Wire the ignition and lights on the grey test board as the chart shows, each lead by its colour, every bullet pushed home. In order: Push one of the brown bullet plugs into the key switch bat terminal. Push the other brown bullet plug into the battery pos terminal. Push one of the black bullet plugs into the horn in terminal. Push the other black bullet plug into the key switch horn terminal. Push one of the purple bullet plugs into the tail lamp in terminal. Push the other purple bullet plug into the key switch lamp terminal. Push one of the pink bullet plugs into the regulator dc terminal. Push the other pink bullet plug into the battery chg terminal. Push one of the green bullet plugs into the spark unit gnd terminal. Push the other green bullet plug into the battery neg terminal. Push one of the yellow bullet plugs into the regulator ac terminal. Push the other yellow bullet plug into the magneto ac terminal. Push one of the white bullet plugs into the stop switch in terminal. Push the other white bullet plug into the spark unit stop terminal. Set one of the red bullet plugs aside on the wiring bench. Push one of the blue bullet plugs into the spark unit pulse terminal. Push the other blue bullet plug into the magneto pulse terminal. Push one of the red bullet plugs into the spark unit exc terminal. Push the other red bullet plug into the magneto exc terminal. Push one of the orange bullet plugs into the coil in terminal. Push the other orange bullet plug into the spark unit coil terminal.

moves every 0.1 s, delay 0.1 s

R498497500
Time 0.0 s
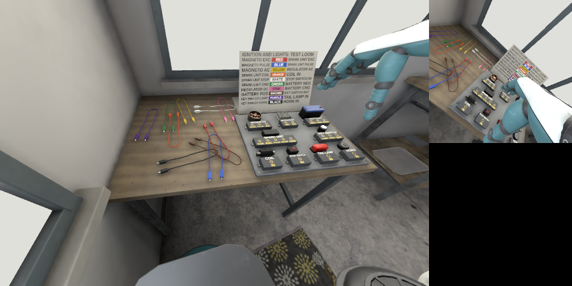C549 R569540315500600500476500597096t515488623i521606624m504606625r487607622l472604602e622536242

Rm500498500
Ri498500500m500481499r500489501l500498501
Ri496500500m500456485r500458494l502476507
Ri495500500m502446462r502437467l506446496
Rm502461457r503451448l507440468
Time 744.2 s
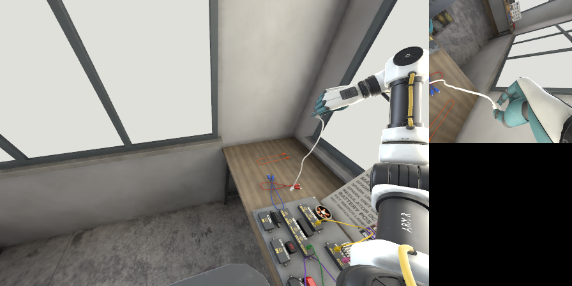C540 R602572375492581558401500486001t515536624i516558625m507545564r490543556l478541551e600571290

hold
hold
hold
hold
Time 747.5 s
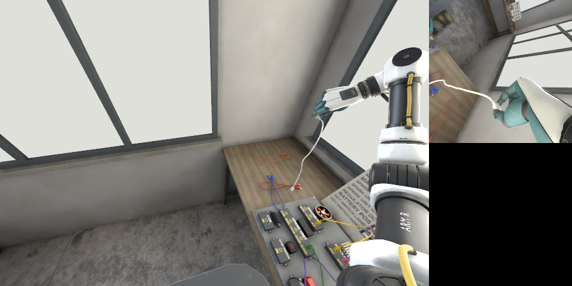C540 R603573376492581558401500486001t515536624i516558625m507545564r490543556l478541551e599571291

R504514502
R502517500
R500520496500501500500
R497523492498501499500
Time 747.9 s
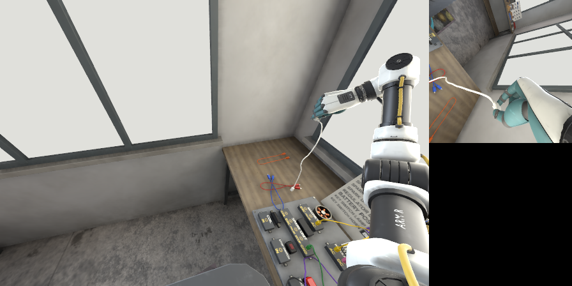C540 R605578379492581558401500486001t515536624i516558625m507545564r490543556l478541551e597572293

R494527486497501499500
R490529481496501499500
R487531475494501499500
R482531469490500499500t502510497i502490496m500500499
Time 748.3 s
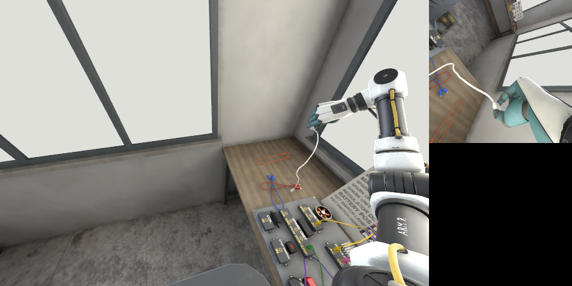C540 R603588376493584554401500486001t515536624i516558625m507545564r490543556l478541551e601576286

R477531463486498499500t502511497i502488496
R474531458481496499500t501513495i502487495
R471531453478494499500t501515495i502485495
R470532450476493499500t502517494i503483494
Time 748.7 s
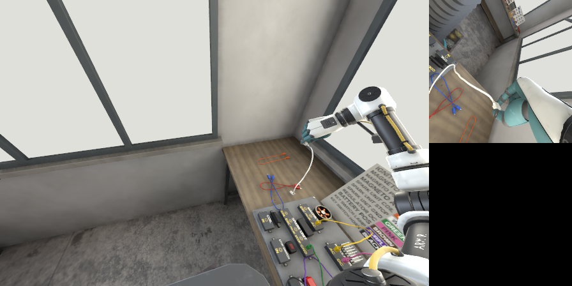C540 R595601364493593537401499484000t516536624i516558625m507545563r490543556l478541551e608576276

R469533446474492498500t502517494i503482493
R469534446474493497500
R470535446475494496500
R471537446476495495500
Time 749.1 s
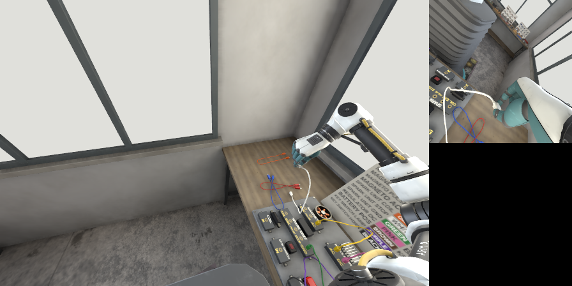C540 R582615344493600503403494475000t515536624i516558625m507545563r490543556l478541551e610579272

R473539446477496494500
R475541448479498493500
R477543448480499493500
R480545448482502493500
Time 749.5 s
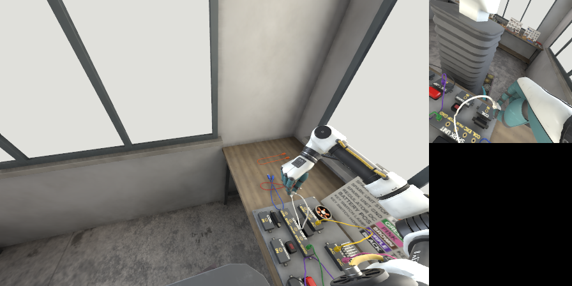C540 R572630323501596471404493472000t515536624i516557625m507545563r490543556l478541551e609586268

R482547449483504493500
R486548453486506493500
R489548458488507493500
R494544467492507494500
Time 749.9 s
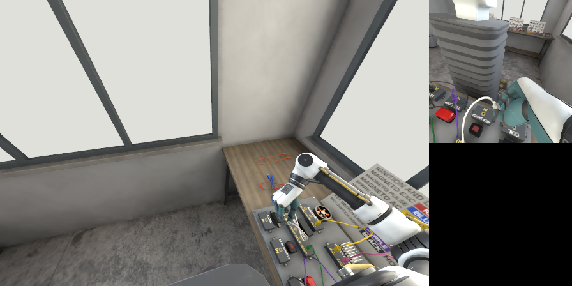C540 R565648303508586449403495477000t515536624i516557625m507545563r490543556l478541551e607597260

R496540475495506496500
R498532484498504497500
R499525491499502498500t502515495i503486494l500501499
R500515496500501499500t502517494i503484493
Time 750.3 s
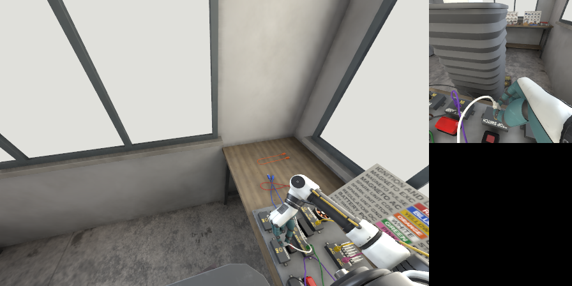C540 R563664293508580441401499486000t515536624i516557625m507545563r490543556l478541551e602607252

R499509498t502511496i502489496r500500499
R499504498t501507498i500493498
Ri501493498
R500500499
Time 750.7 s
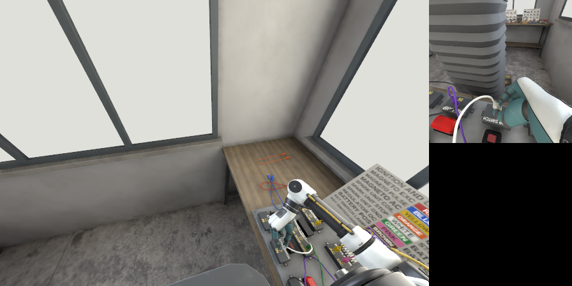C540 R563669292508580440401500487001t515536624i516558625m507545563r490543556l478542550e600611250

hold
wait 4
R500500499
hold
hold
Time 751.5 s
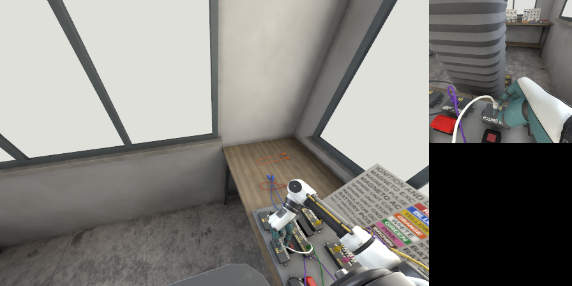C540 R563669292508580441401500486001t515536624i516558625m507545563r490543556l478542550e600611251

hold
R500502496l501499501
R500504494t501507498m500500501r500500501
R500505493t501506498
R500506494i500493498
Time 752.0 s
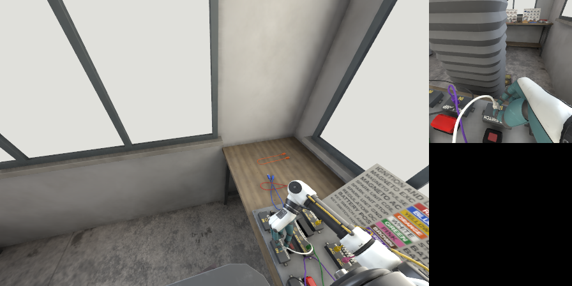C540 R563670291508580441401500486001t515536624i516558625m507545563r490543556l478541551e600611250

R500505496m500500501l500500501
R500504498i501494498r500500501
hold
hold
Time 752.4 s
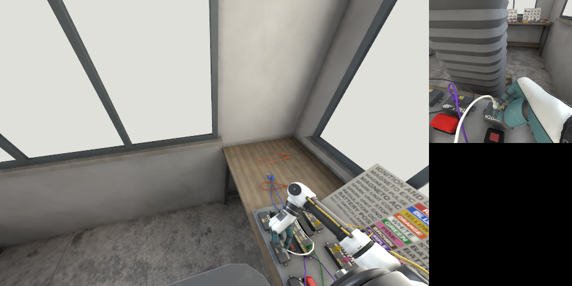C540 R564671291508580441401500486001t516536624i516558625m507545564r490543557l478541552e599612249

Rt501507498i501492497l501500500
Rt501506499i501494498
hold
Rt500509498i501492498
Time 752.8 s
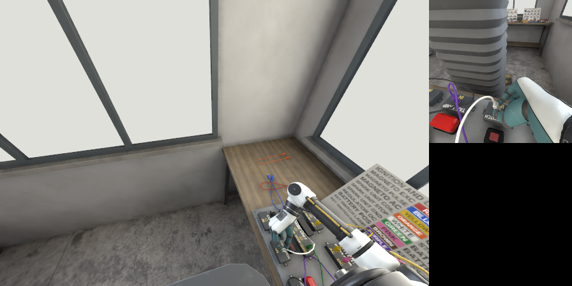C540 R564671291508580441401500486001t516535624i516558625m507545564r490543558l478541552e599612249

R499501499t500509497i501491497m500500499r500500499
R499502501t500510497i501489497l500500499
R499503502500500499500t501512496i502487495
R499503502t501514495i503485494r500501499
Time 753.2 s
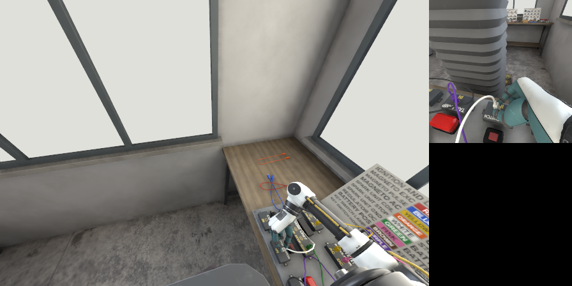C540 R564672291508580441401500486000t516536624i516558625m507545563r490543557l478541551e598613250

Rt501516494i503483493
R499502500t501519493i503482493
R499501499t501521492i503480492
Rm500500499
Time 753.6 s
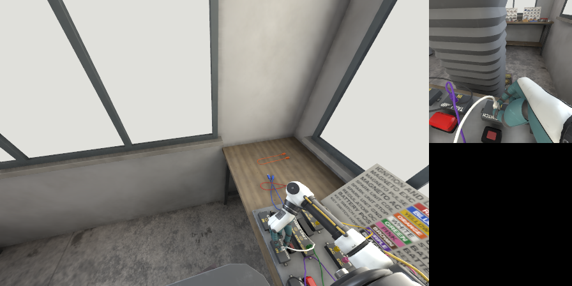C540 R563672292509580440401500486000t516536624i516558625m507545563r490543556l478541551e597614250

Rr500500499
hold
Rt502524490i505477489
R501503499t502528487i505473486
R501504500
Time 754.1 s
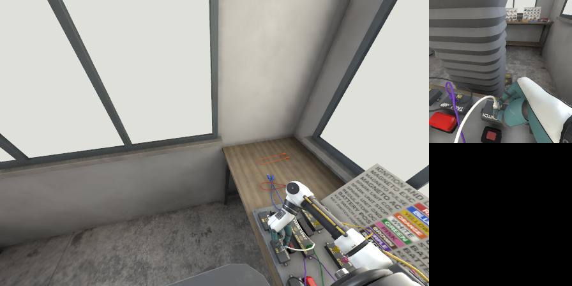C540 R563672292509580440401501486000t516536624i516557625m507545563r490543556l478541551e597614250

R501505500t502528487
R501505499i505472486
R501505498
hold
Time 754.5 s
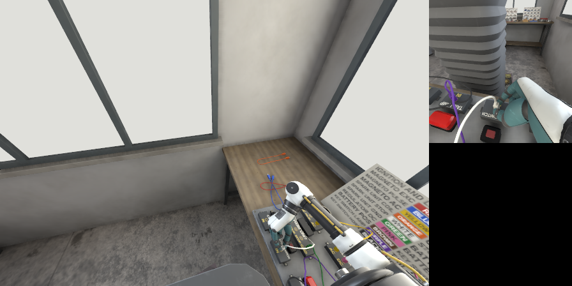C540 R564673293509580440401500486000t516537624i517558625m507545562r490543556l478541551e596615251

hold
R501504498t503531485i507469483
Rt503533483i507467481
R501505497i507466481
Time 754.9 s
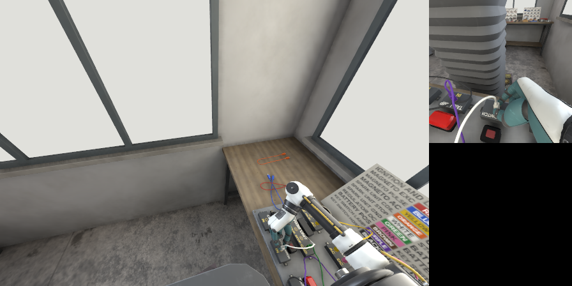C540 R564673293508580440401500486000t516537624i516557625m507545562r490543556l478541551e596615251

Rt503534482
R500505497i507466480
R500504497
hold
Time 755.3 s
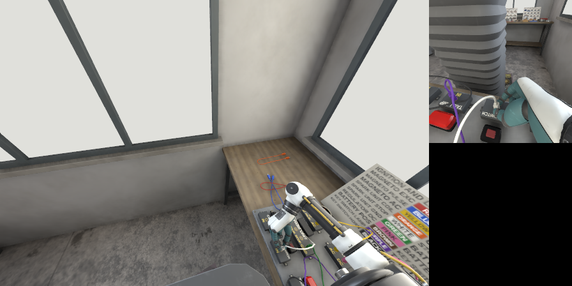C540 R564674293508580440401500486000t516538624i516558625m507545562r490543556l478541551e596616251

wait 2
R500502498t502529486i506469484
R500500498t502526488i505472486
R500499498t502524489i505474487
R500499498t501523490i504475488
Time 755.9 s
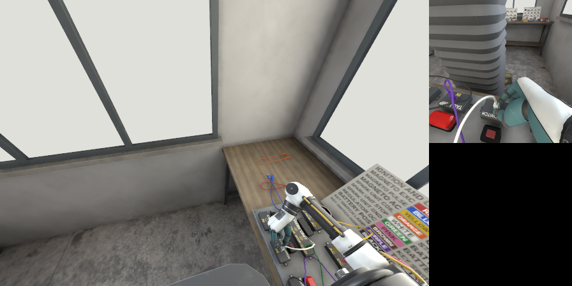C540 R564674293509580440401500486000t516537624i516558625m507545562r490543556l478541551e596616250

Rt501522491i504476489
Rt502521492i504477490
Ri503478490
Rt502521492
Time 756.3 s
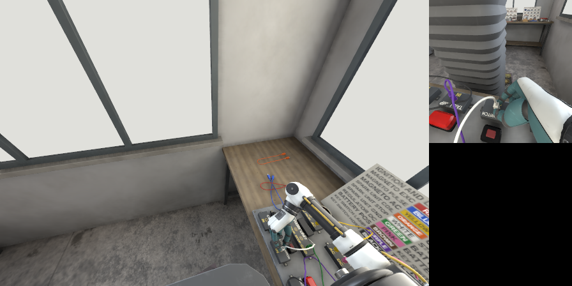C540 R564674292509580440401500486000t515537624i517558625m507545562r490543556l478541551e596615250

Rt503520492i504479491
Rt501511496i502489496
Rt500499500i500499500
Rt500498500i500502500
Rt500496500i499504500
Rt500493500i499506499m500500502r500499502l500499501
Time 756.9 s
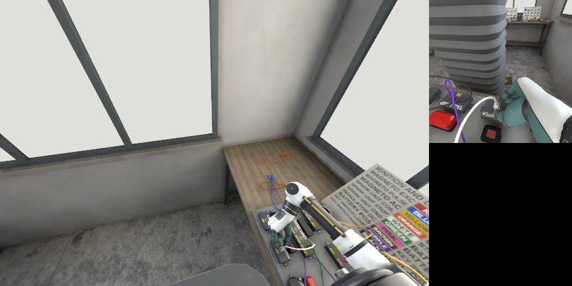C540 R564673292509580440401501486002t515535624i516560626m507545562r490543556l478541551e596615250

Ri499506499m500499507r500496503l501497503
Ri500503500m500499505r500499505l501498505
Rm500498505r500499503
R499499499m499498504r500500502
